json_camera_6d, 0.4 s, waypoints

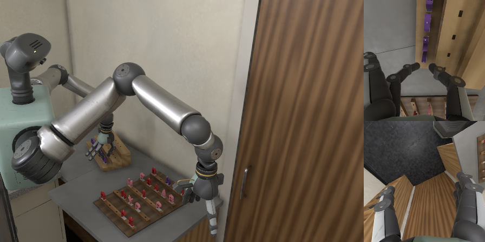R 60 279 1021, -5 89 45, -40 -44 81, 126, tips 0 -75 145, 23 74 147, 0 74 147, -23 74 147. L -428 189 1908, -12 89 43, 85 -13 51, 18, tips 0 18 145, 23 -98 133, 0 -17 147, -23 -94 136. Base. Camera 2006, 5 -89 -45
{"right": {"position": [0.060, 0.279, 1.021], "rotation": [-0.916, 0.136, -0.377, -0.398, -0.436, 0.807], "gripper": 0.126, "thumb": [0.000, -0.075, 0.145], "index": [0.023, 0.074, 0.147], "middle": [0.000, 0.074, 0.147], "ring": [-0.023, 0.074, 0.147]}, "left": {"position": [-0.428, 0.189, 1.908], "rotation": [-0.515, -0.427, 0.743, 0.848, -0.131, 0.513], "gripper": 0.018, "thumb": [0.000, 0.018, 0.145], "index": [0.023, -0.098, 0.133], "middle": [0.000, -0.017, 0.147], "ring": [-0.023, -0.094, 0.136]}, "base": [0.000, 0.000, 0.000]}

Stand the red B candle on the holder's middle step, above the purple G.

{"right": {"position": [0.060, 0.279, 1.021], "rotation": [-0.916, 0.136, -0.377, -0.398, -0.437, 0.807], "gripper": 0.126, "thumb": [0.000, -0.075, 0.145], "index": [0.023, 0.074, 0.147], "middle": [0.000, 0.074, 0.147], "ring": [-0.023, 0.074, 0.147]}, "left": {"position": [-0.367, 0.184, 1.861], "rotation": [-0.555, -0.459, 0.694, 0.820, -0.157, 0.551], "gripper": 0.018, "thumb": [0.000, 0.019, 0.145], "index": [0.023, -0.102, 0.129], "middle": [0.000, -0.017, 0.147], "ring": [-0.023, -0.102, 0.130]}, "base": [0.000, 0.000, 0.000]}
